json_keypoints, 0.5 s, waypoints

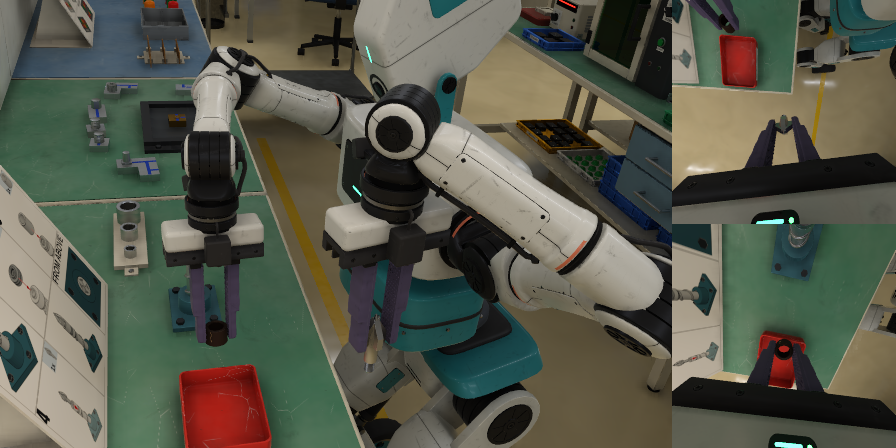R 430 124 100, 0 13 -99, -100 8 1, 31. L 306 346 240, -1 1 -100, -100 -8 0, 29. Base. Camera 631 879 747, -38 -77 -51, -92 39 9
{"right": {"points": [429.8, 108.3, 219.2, 455.8, 121.9, 100.1, 405.0, 126.0, 100.4]}, "left": {"points": [306.6, 344.8, 359.6, 281.5, 343.7, 239.7, 330.6, 347.6, 239.4]}, "base": [0.0, 0.0, 0.000]}

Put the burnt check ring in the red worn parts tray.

{"right": {"points": [431.2, 140.6, 190.4, 443.0, 158.9, 71.9, 423.0, 160.5, 71.9]}, "left": {"points": [306.6, 344.7, 360.0, 295.9, 344.7, 240.0, 316.1, 346.3, 240.0]}}
